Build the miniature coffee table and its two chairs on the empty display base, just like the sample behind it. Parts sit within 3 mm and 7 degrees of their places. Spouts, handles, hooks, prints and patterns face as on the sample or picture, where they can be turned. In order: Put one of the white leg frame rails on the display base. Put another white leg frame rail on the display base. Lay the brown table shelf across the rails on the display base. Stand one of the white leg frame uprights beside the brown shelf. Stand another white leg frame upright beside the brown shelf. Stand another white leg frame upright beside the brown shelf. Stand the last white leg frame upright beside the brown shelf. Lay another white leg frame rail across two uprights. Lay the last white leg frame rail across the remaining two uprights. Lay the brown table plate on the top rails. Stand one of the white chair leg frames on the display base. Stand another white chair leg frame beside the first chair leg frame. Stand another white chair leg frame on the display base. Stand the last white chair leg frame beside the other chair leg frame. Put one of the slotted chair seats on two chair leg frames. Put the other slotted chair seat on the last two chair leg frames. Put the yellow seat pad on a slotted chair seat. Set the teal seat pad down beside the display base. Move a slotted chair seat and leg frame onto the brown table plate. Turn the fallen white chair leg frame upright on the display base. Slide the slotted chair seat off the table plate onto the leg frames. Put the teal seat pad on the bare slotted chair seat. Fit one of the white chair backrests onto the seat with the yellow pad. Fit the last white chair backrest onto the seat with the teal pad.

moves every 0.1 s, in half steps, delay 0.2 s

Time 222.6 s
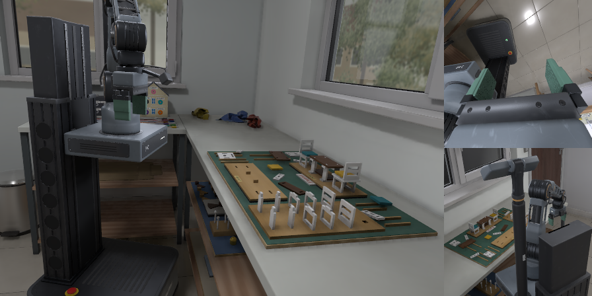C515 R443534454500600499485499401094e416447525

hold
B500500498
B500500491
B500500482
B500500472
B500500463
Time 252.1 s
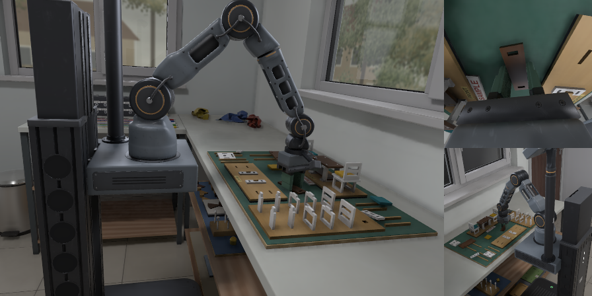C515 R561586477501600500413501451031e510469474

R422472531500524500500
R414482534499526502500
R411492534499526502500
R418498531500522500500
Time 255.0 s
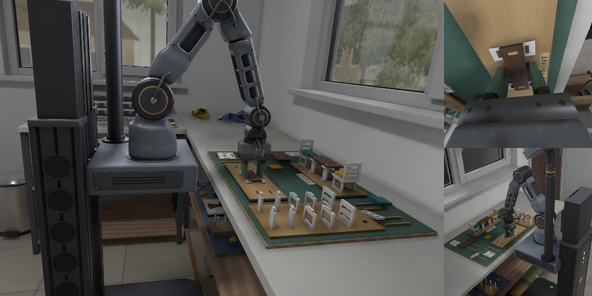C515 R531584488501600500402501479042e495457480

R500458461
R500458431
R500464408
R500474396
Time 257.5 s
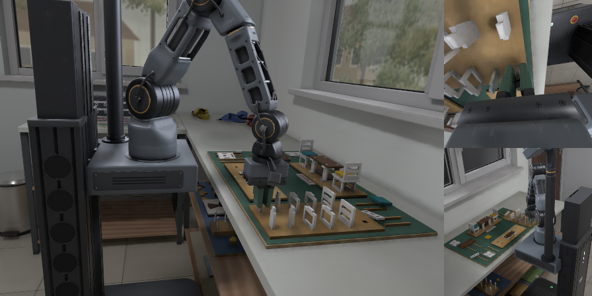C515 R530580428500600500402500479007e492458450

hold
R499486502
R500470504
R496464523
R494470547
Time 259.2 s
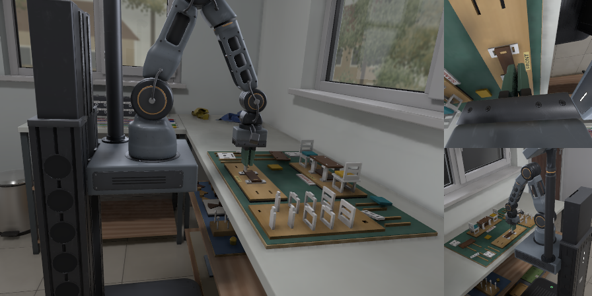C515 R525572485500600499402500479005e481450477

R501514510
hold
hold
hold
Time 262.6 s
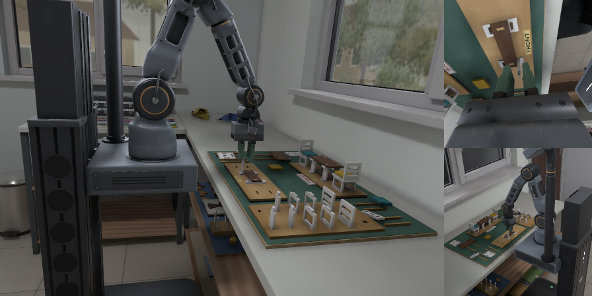C515 R525569491501600500402501480019e478449478

R529500401
R529500401
R527502400497498501500
R527504400
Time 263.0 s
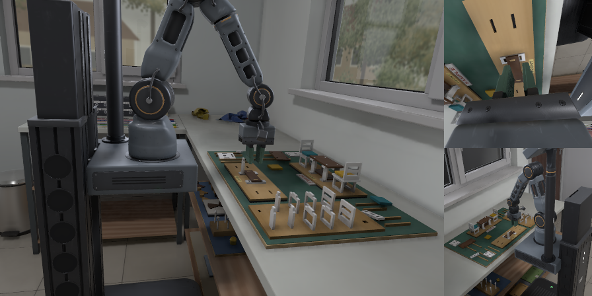C515 R530567472501600500402501480019e480449472

R530504400
R529506401
R528510403500500500500
R526514411
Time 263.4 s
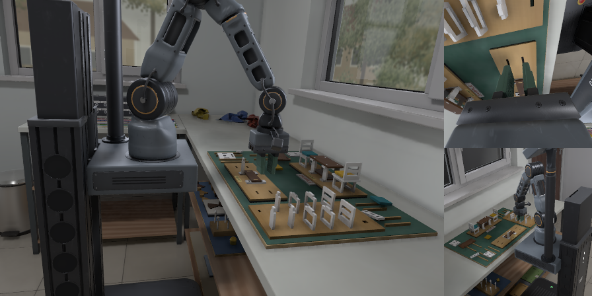C515 R536568451500600500402500479019e484452464

R518514432
R512514459
R506510481
hold
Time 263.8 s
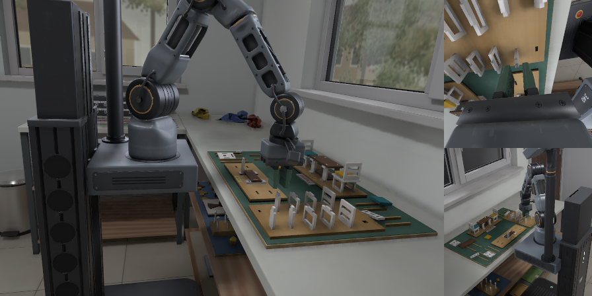C515 R541570433500600500402500479019e490456455

hold
hold
R499516502
R499532502
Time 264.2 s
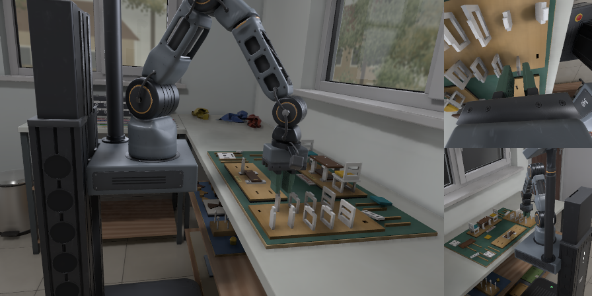C515 R542571430500600500402500479019e492457454

R500540500
R501536498500500500481
R500526500
R500516500
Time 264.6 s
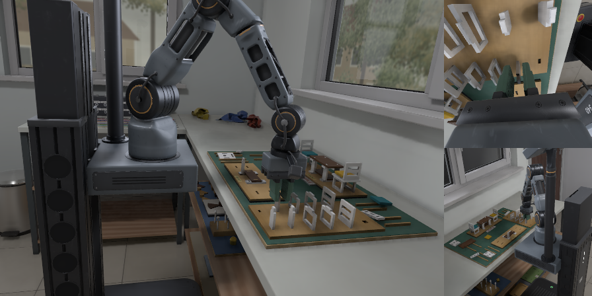C515 R542578430500600500402500479019e495460452

R500508500
hold
hold
hold
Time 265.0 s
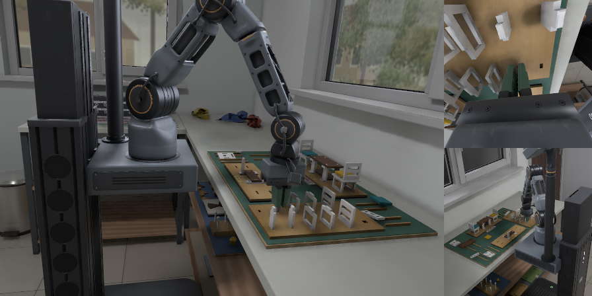C515 R542581430500600500402500479006e497462451

R499488502
R498474508
R495468534
R494470563
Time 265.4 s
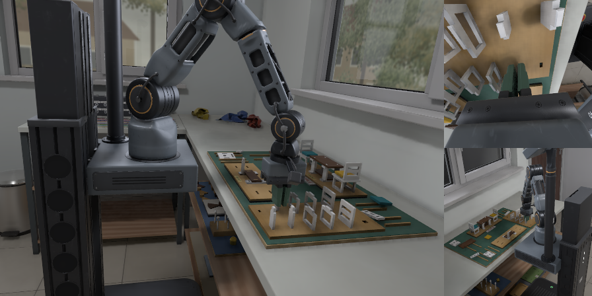C515 R542579431500600500402500479005e497461451

R491478589
R488484601
R488488606
R487492608
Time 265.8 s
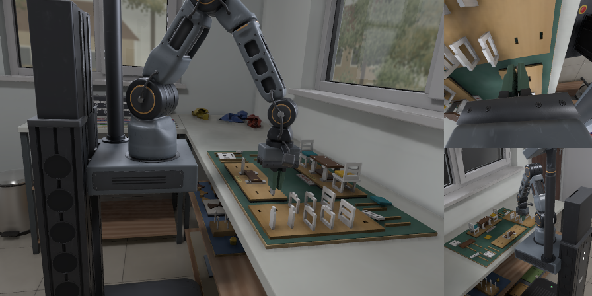C515 R540573445500600499402500479005e492456459

R486496609
R487498608
R489500609
R487500608
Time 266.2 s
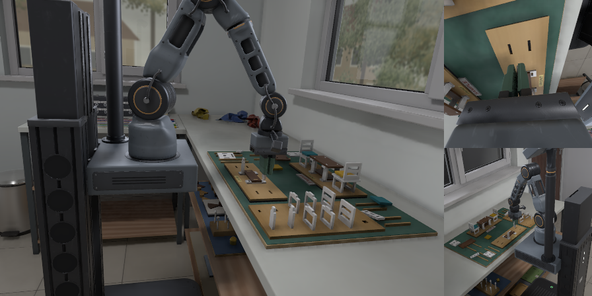C515 R537572468500600499402500479005e488453469

R488504601
R491506589
R494514559
R498518529
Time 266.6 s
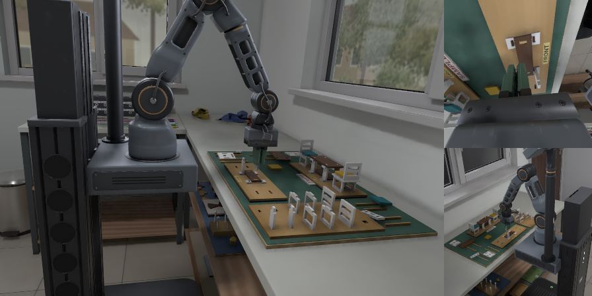C515 R535572490501600499402500479005e487453478

R500514507
hold
R500500500
hold
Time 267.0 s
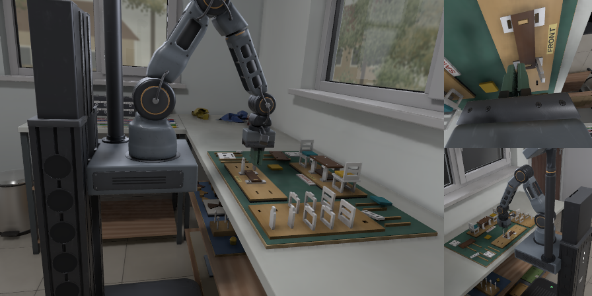C515 R534575496500600500402500479005e489454483

R500502500
R500508500
R500514500
R500514500
R500510500
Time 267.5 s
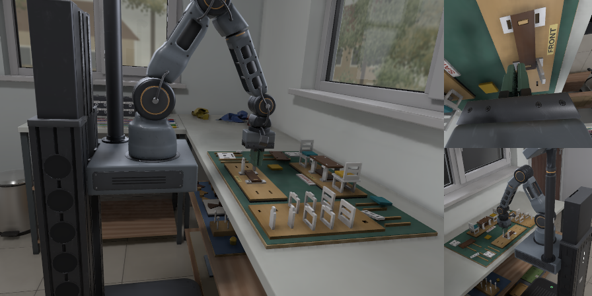C515 R534576496500600500402500479005e490455483

R500510500
R500514500
R500516500
R498518499498502499500
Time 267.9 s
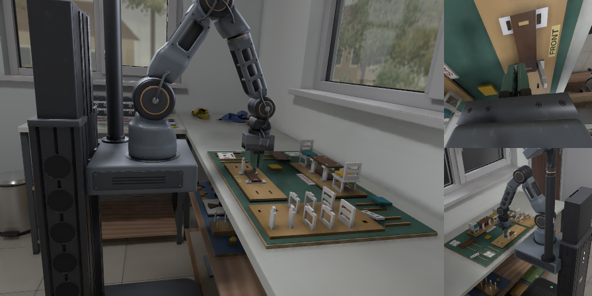C515 R534578496501600500402501479005e492456483

R498518499
hold
hold
R498510499
R498502499499500502510
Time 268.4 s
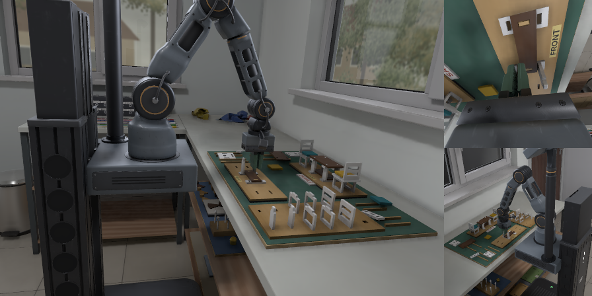C515 R534578496501600500402501479005e492456483

hold
R498502499
hold
hold
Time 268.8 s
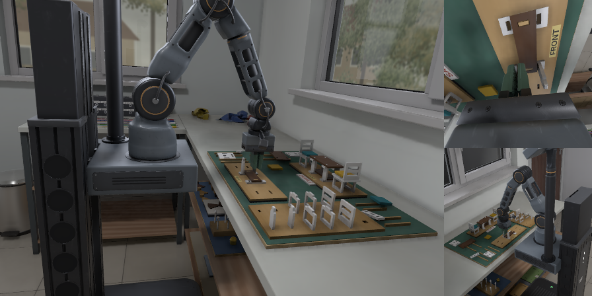C515 R534578496501600500402501479007e492456483

hold
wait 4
R500482500
R501466498500500500504
R500454496
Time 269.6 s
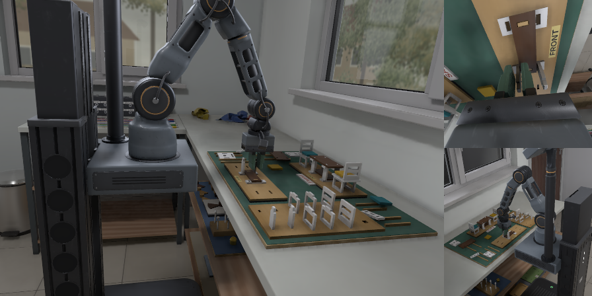C515 R534578496500600500402500479015e491456483

R500454488
R501464462
R500480431
R502492409
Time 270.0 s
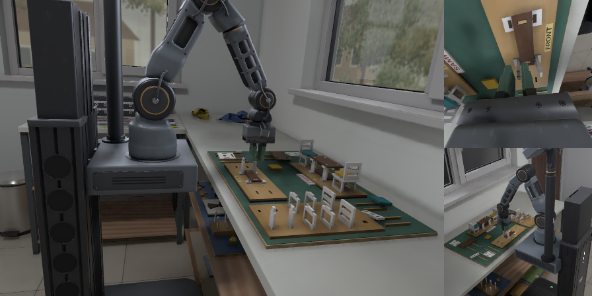C515 R534570495501600500402501479018e485452481

R500494399
R502496393
R502498393
R502498393
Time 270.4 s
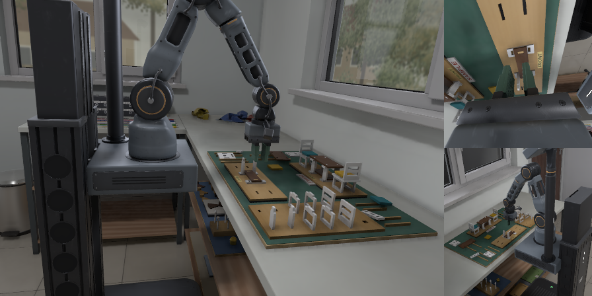C515 R534567477501600500402501480019e482450474

R502500393
R503500391
R503502391498498499500
R503502391
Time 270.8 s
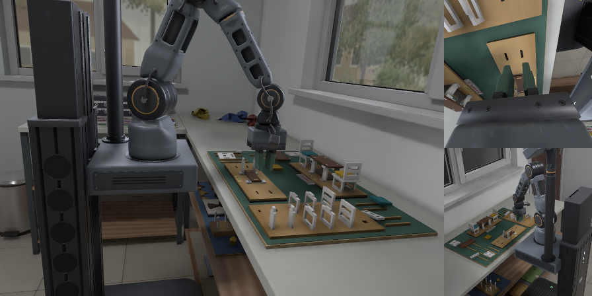C515 R534566454501600500402501480019e482451465

R502504393
R503504391
R502506393
R501510402
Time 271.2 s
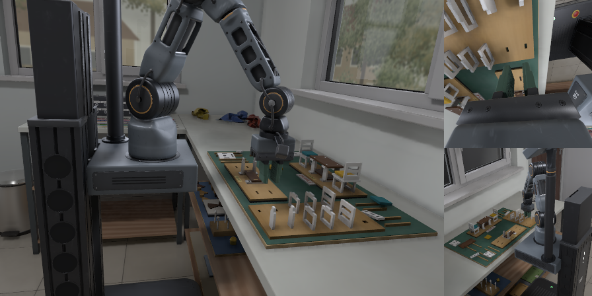C515 R534567431501600500402501479019e484453456

R502512416
R501518445
R501522475
R501514494
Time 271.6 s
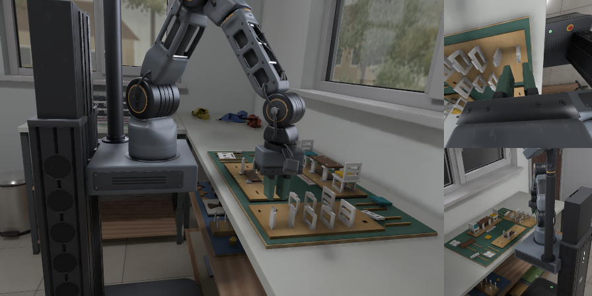C515 R535568411501600500402501479019e487457446

hold
hold
R500500500
R500504500
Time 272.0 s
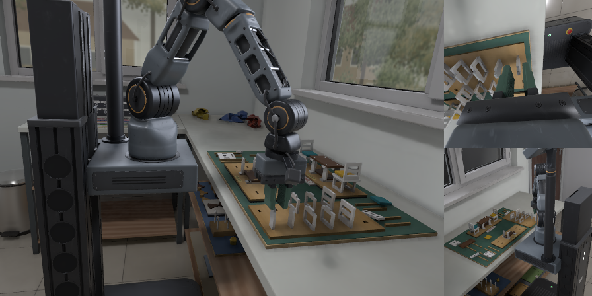C515 R535571408501600499402501479019e489459444

R500518500
R502532501
R502538501
R500534500500500500481
R500526500
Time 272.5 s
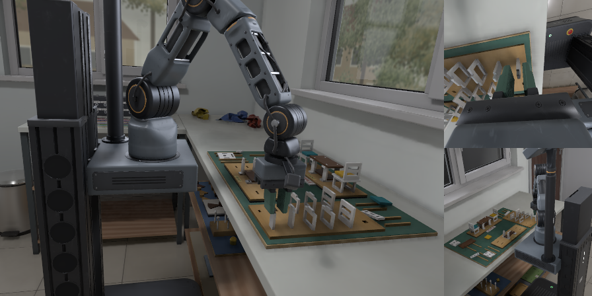C515 R535575408501600499402500479019e491461442

R500516500
hold
R500502500
hold
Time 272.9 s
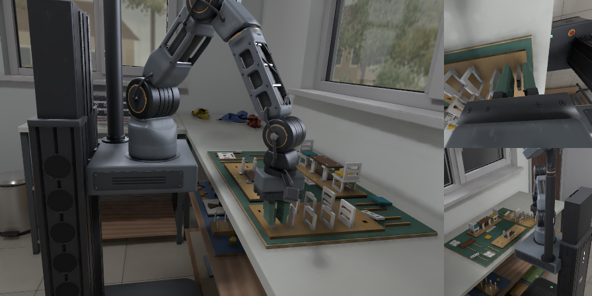C515 R535580408501600499402500479019e494464440

hold
hold
hold
R499488502
R499474509
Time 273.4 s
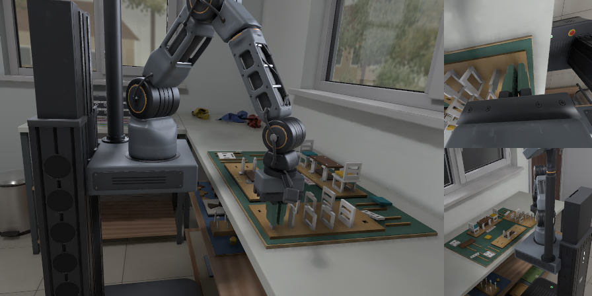C515 R535581408501600499402500479005e494464440

R496468535
R493472565
R490478591
R489484604
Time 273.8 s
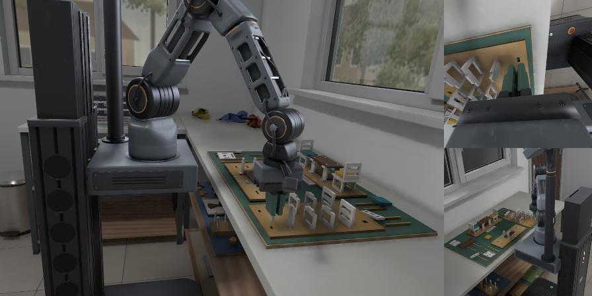C515 R534575415501600499402501479005e490459446

R489488609
R488492610
R489496611
R489498611
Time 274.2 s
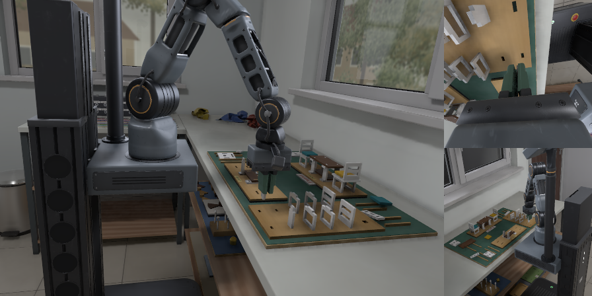C515 R532572434501600499402501479005e487455455

R489500611
R489502609
R490504602
R491506592
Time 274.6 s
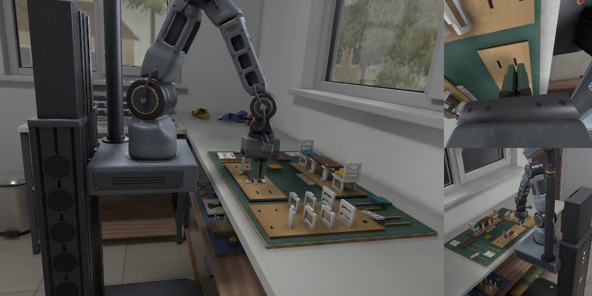C515 R530572458501600499402501479005e484451465

R495512562
R498518529
R499514509
hold
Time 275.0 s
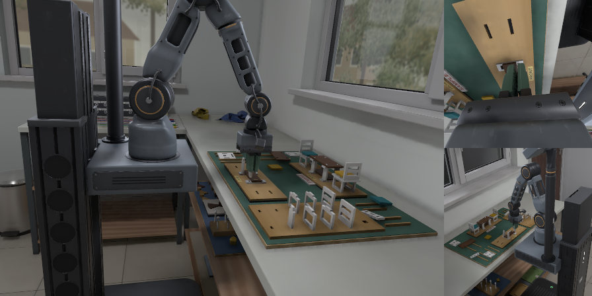C515 R528574474501600499402501479005e484451473

hold
hold
R500508500
R500516500
R500516500
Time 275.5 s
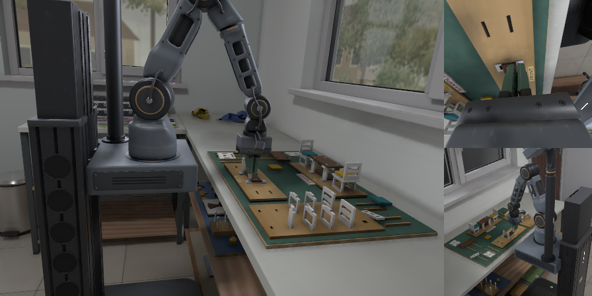C515 R528575475501600500402501479005e486452473

R501510498
R500510500
R500514500
R500516500
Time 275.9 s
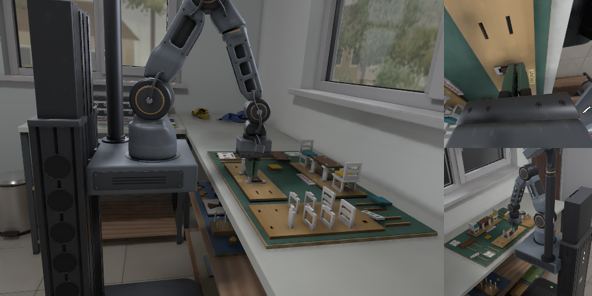C515 R528578475501600500402501479005e488453473

R498518499
hold
hold
R500510500
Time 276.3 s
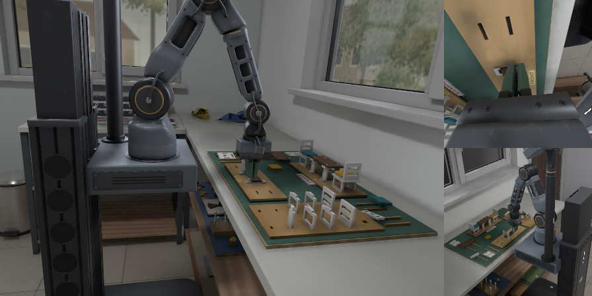C515 R528579475501600500402501479005e489454473

R500502500499500502510
hold
R498502499
hold
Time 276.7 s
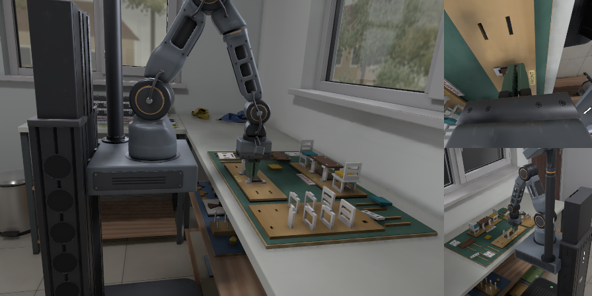C515 R528579475501600500402501479006e489454473

hold
hold
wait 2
R500484500
R500468500500500500504
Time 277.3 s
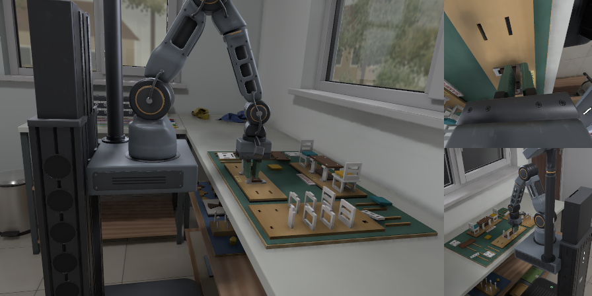C515 R528579475501600500402501479015e489454473

R501454498
R503454490
R511466465
R517482438
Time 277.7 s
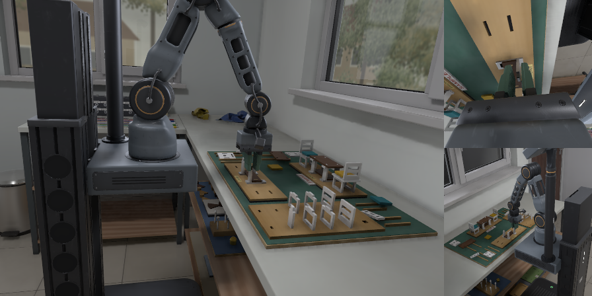C515 R528571474501600500402501479015e484451473

R524492417
R527496405
R528498399
R528500399
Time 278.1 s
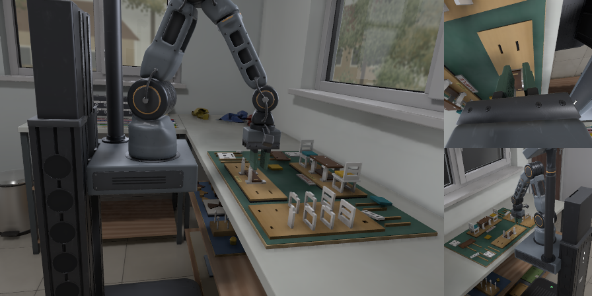C515 R532568460501600500402501479019e481450469

R530502400
R530502400
R528504399
R528506399
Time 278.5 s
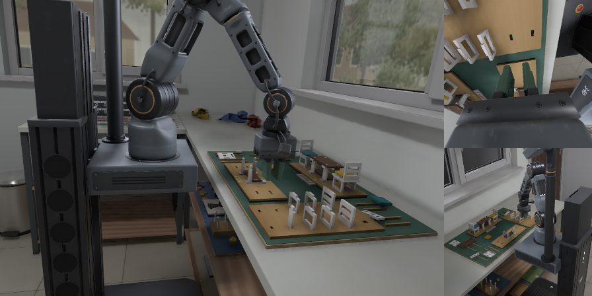C515 R538567439500600500402501479019e486453460

R528510403
R527512409
R520514433
R512514459
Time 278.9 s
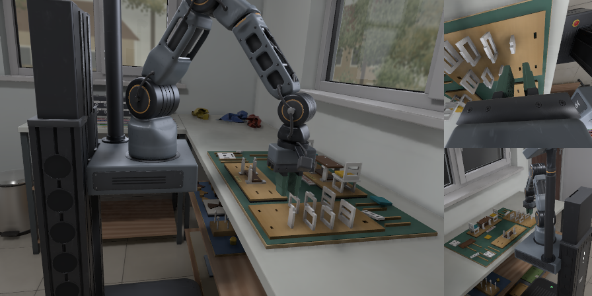C515 R544569418500600500402500479019e491458450

R506510481
hold
hold
hold
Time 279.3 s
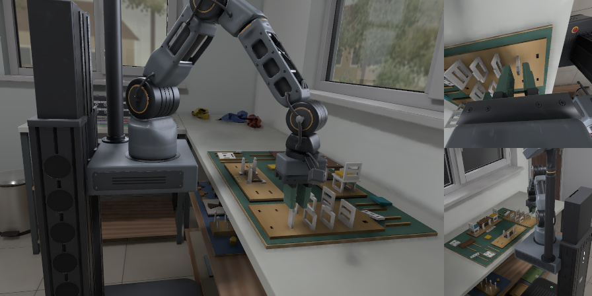C515 R546571410500600500402500479019e495463444

R502516501
R502532501
R500540500
R500536500500500500481
R499526502
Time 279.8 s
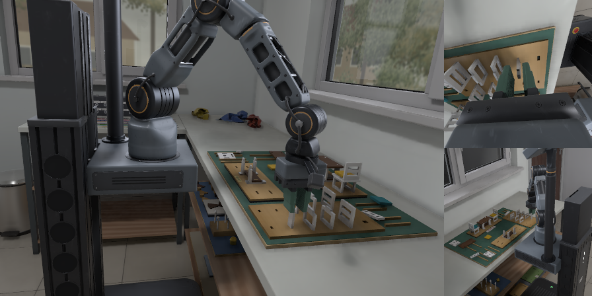C515 R546574410500600500402500479019e497464443

R500516500
R500508500
R500502500
hold
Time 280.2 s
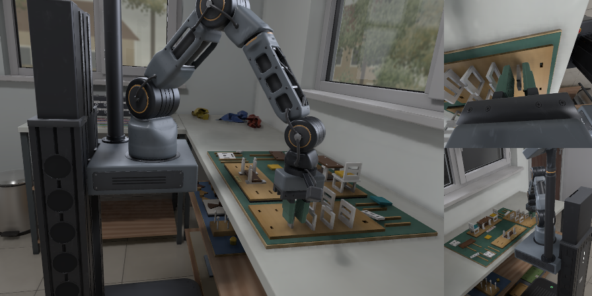C515 R546580410500600500402500479018e499467441

hold
hold
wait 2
R499488502
R499474509
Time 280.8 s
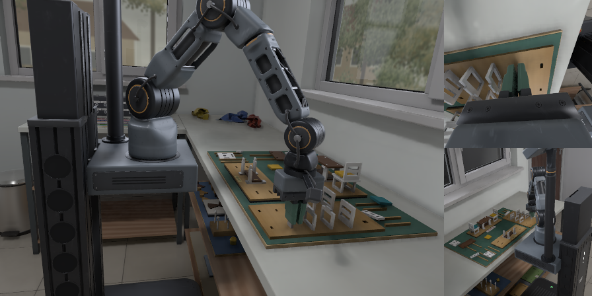C515 R546581410500600500402500479005e499467441

R496468535
R493472565
R488478590
R487482603500500500500
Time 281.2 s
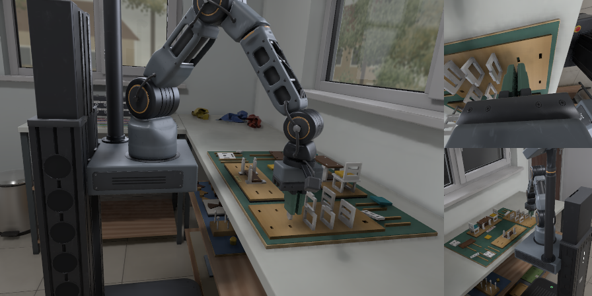C515 R546576415500600499402500479005e497464444

R487488608
R486494609
R486496609
R488498610
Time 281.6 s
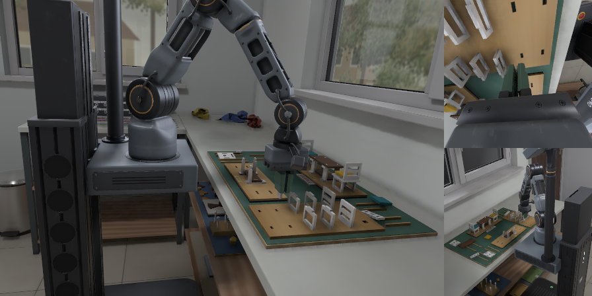C515 R543572437501600499402500479005e493458455

R488500610
R488502610
R487502603
R490506591
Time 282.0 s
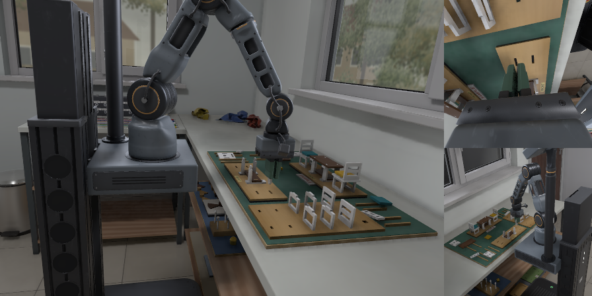C515 R540572463501600499402500479005e490454468

R494514559
R498520529
R499514509
hold
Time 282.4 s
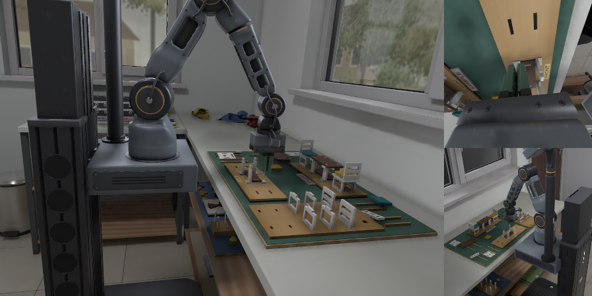C515 R538574476501600499402500479005e490454474

hold
hold
R501508498
R500514500
R500514500
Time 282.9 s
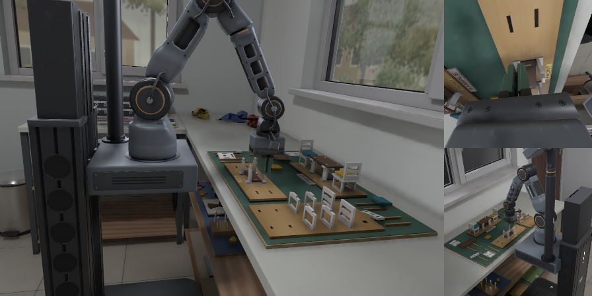C515 R538575477501600500402501479005e492455474

R500510500
R500510500
R500514500
R500516500
